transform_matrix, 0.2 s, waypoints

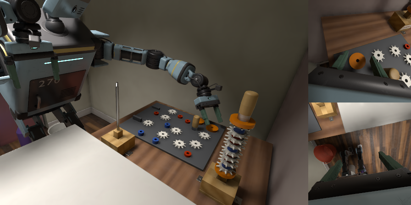R 291 -164 1007, 0 0 -100, 0 -100 0, 110. L 782 324 814, 61 -38 -70, -53 -85 0, 66. Base. Camera 903 -399 1208, -48 76 -43, 83 56 7
right matrix: 1.000 0.000 0.001 0.291 0.000 -1.000 0.000 -0.164 0.001 0.000 -1.000 1.007; gripper: 0.110
left matrix: 0.595 -0.528 0.606 0.782 -0.371 -0.850 -0.375 0.324 0.713 -0.002 -0.701 0.814; gripper: 0.066
base: 0.000 0.000 0.000

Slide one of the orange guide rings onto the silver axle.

right matrix: 1.000 0.000 0.001 0.291 0.000 -1.000 0.000 -0.163 0.001 0.000 -1.000 1.007
left matrix: 0.595 -0.527 0.606 0.783 -0.371 -0.850 -0.375 0.327 0.713 -0.002 -0.702 0.794
